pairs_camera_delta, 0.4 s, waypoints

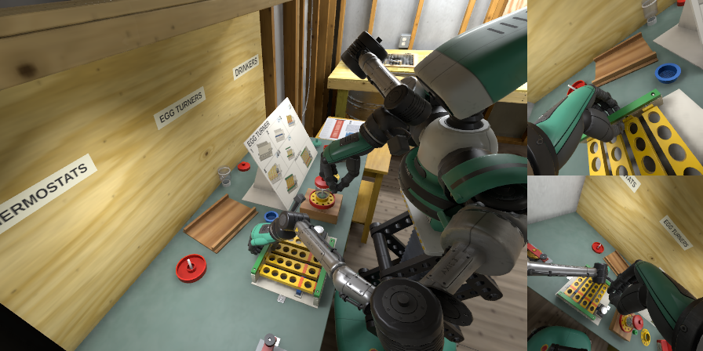R 166 26 614, 6 80 60, -96 -12 25, 0, tips 14 40 122, 22 50 125, 4 49 125, -13 51 122, -28 53 109. L 13 228 870, 12 72 68, 91 20 -37, 21, tips 15 -29 124, 21 -64 125, 4 -64 125, -12 -65 121, -27 -68 109. Base. Camera 754, -7 -80 -60

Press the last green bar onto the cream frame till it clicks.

R: position x=+0 y=+0 z=+0 grip=+1 thumb thumb_x=+3 thumb_y=+17 thumb_z=-8 index index_x=-2 index_y=-12 index_z=-5 middle middle_x=+1 middle_y=-5 middle_z=-3 ring ring_x=+0 ring_y=+0 ring_z=+0 little little_x=+0 little_y=+0 little_z=-1 | L: position x=-1 y=-9 z=-7 grip=+1 thumb thumb_x=+0 thumb_y=+0 thumb_z=+0 index index_x=+0 index_y=+0 index_z=+0 middle middle_x=+0 middle_y=+0 middle_z=+0 ring ring_x=+0 ring_y=+0 ring_z=+0 little little_x=+0 little_y=+0 little_z=+0 | base forward=+0 left=+0 turn_left=+0.0
